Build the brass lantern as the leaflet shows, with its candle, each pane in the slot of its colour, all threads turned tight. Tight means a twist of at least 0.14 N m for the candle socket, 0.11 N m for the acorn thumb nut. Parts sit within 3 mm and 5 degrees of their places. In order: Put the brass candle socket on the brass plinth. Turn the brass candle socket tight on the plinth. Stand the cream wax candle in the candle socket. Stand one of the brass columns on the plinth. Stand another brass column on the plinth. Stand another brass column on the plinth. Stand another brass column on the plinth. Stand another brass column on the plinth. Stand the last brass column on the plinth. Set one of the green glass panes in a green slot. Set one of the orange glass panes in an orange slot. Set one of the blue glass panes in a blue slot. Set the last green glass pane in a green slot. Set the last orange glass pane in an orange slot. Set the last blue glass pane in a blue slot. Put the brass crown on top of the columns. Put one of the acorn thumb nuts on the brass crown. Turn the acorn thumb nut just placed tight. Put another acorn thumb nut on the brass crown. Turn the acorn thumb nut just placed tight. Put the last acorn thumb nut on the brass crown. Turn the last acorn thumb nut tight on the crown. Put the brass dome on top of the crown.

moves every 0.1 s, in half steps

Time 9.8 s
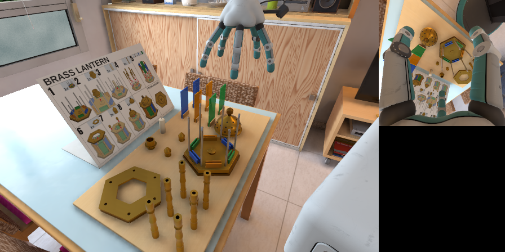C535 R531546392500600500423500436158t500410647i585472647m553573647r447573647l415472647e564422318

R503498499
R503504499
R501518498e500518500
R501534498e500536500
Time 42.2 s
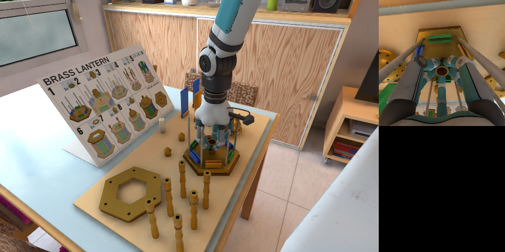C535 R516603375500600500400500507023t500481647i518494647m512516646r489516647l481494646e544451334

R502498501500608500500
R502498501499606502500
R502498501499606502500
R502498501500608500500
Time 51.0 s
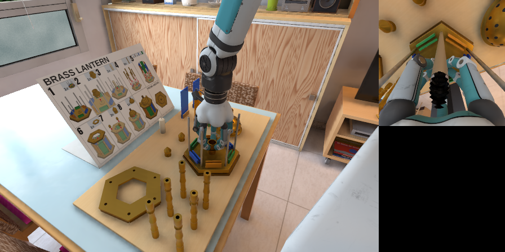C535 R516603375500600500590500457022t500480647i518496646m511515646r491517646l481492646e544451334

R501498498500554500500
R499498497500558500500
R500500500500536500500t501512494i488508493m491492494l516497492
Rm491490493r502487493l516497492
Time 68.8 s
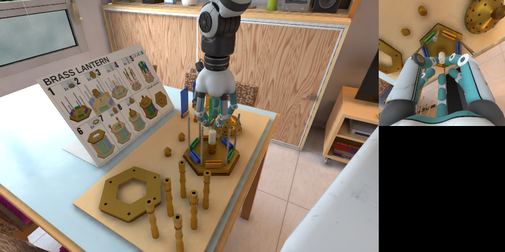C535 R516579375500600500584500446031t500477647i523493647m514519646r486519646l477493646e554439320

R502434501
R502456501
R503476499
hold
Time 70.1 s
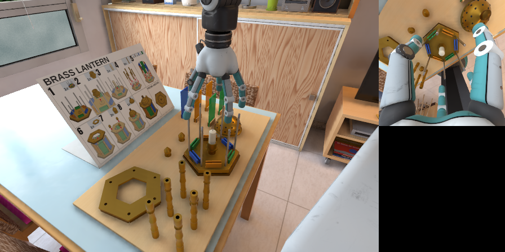C535 R516569375500600500584500446131t500426651i590471645m544560652r457559651l410471645e558436315

Rt500484495m509513495l482494488
Ri509497493l493498494
Rl496499496
Rl495499496
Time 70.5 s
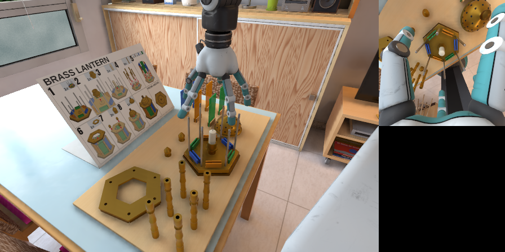C535 R516569375500600500584500446158t500410646i612463630m552572647r448572647l395466636e558436314

R501498498t500507500i501500499m499498500r501499500l493498493
R498500492500498500500t500511501m497496500r503496500
R495500488500496500500t500512500m495493500r505493500
R494500485502494501500t500509499m494492499r506492499
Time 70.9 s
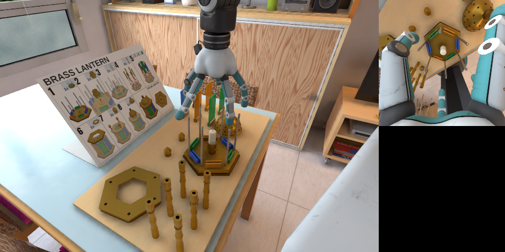C535 R515569374500600500585500448144t500423647i611464631m548566647r452566647l391465633e558436314

R495500484502494501500t500506499m494492499r506492499
R495500484500494500500t500504500m494492499r506492499
R493502485500494500500t500504500m494492500r506492500
R493502485500494500500t500505500m494491500r506492500
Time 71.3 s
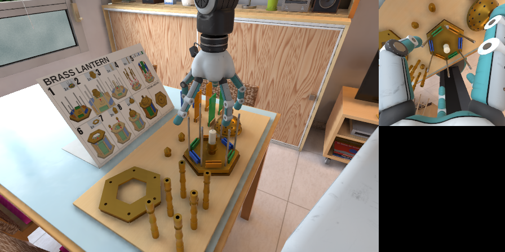C535 R513569371500600501588500452123t500429646i611464631m541556646r459556647l391465633e557435313

R494502485500494500500t500506500m494491500r506491500
R495502484499494502500t500507500m493491500r507491500
R495500484499494502500t500508500m493491500r507491500
R495500484500494500500t500508500m493491500r507491500
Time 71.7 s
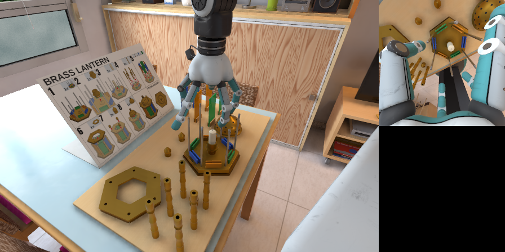C535 R511570367500600500590500456099t500438646i611464631m532545646r467545647l391465633e557435311

R493500485500492500500t500508500m493491500r507490500
R493502485500492500500t500507500m493490500r507490500
R495502484500492500500t500508500m493490500r507490500
R495500484500494500500t500509500m493490500r507490500
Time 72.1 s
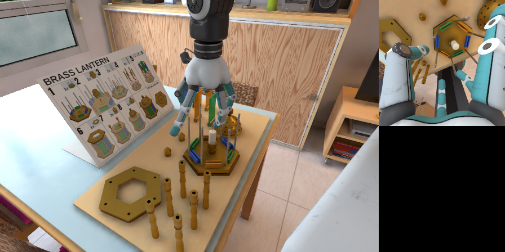C535 R510571364500600500592500461073t500448646i611464631m524534646r476534647l391465633e556435310

R494500485499494502500t500511500m493491500r507491500
R493500485499492502500t500511500m493491500r507491500
R493500485500492500500t500511500m493491500r507491500
R494500485500492500500t500511500m494491500r506491500
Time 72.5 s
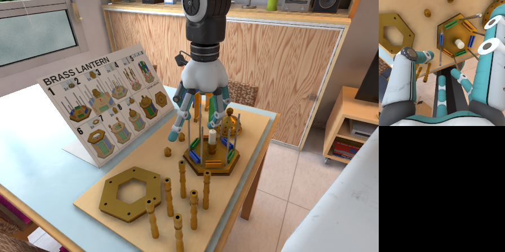C535 R508571361500600500594500466046t500462647i611464631m516523647r484523647l391465633e556435309

R495502484500492500500t500511500m497496500r503495500
R495502484500492500500t500511500m498496500r502496500
R495500484500492500500t500511500
R494500485499492502500t500502499i501500499m497496499r503496499l496499497
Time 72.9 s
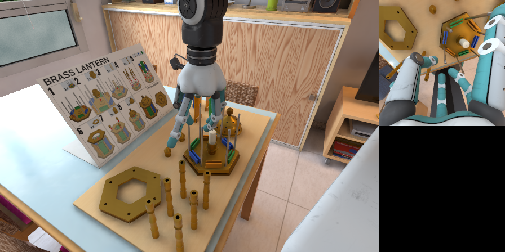C535 R506572357500600500596500472030t500476647i611464631m513518647r487518647l391465633e555435308

R494502485499492502500t500499500i502499498m499499500r501499500l496498496
R495502484500494500500t500502500
R493500483500492500500t500504499i501499499m499498499r501499499
R493500485500492500500t500500501i501500499m501501500r499501500l499500499
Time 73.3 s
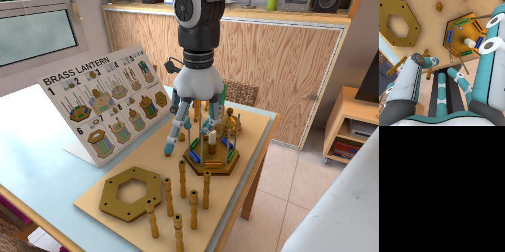C535 R504572354500600500597500477027t500477646i612463630m512517647r488517647l388463630e555435307

R494502485500492500500t500501500
R494502485500492500500
R494500485499492502500t500502500
R495500484499492502500i502499498
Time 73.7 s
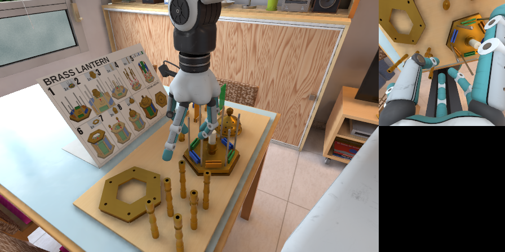C535 R502573351500600500599500484028t500478646i611464631m513518647r487518647l387463629e554435306

R495500484500494500500
R495502484500494500500
R494502485500492500500
R494502485500492500500
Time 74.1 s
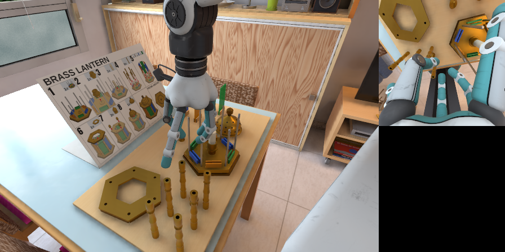C535 R500573348500600500599500489028t500478647i613463629m513518647r487518647l387463629e553434305

R494500485500494500500
R495500484499494502500
R495500484499492502500
R494500485500494500500
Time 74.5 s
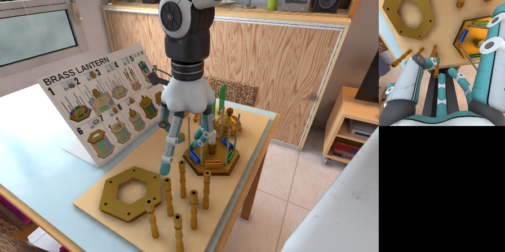C535 R499574344500600500600500494028t500478647i613463629m513518647r487518647l387463629e553434304

R494500485500494500500
R494502485500494500500
R494502485500494500500
R494502485500494500500
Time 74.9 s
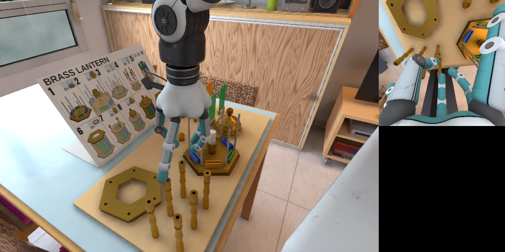C535 R497574341501600500600499499028t500478647i613463629m513518647r487518647l387463629e552435304

R494504485499494502500
R495512484499494502500
R496520486
R499528493500498500500
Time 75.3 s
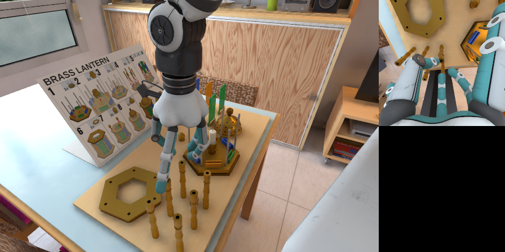C535 R495578338500600500600500502028t500478647i613463629m513518647r487518647l387463629e550435304

R501528498
R502516501
hold
hold
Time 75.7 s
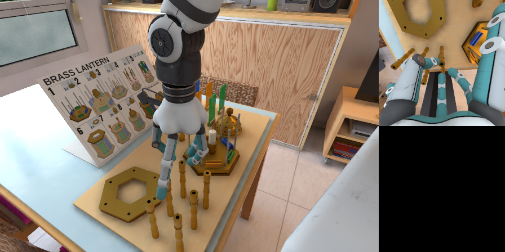C535 R495581338500600500600500502028t500478647i613463629m513518647r487518647l387463629e547437306

hold
R503498499
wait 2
R500506500
R499514502
R499522502
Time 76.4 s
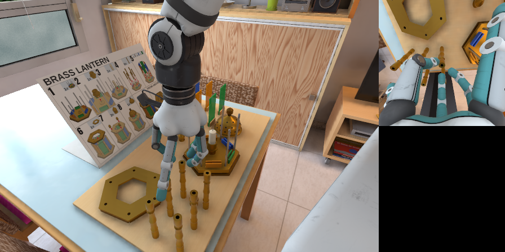C535 R495583338500600500600500502028t500478647i613463629m513518647r487518647l387463629e545437306

R502524501t500502500m499499500r501499500
R503518499t500505500m497496500r503496500
R503510499t500505500
R503504499t500505500m497496500r503496500
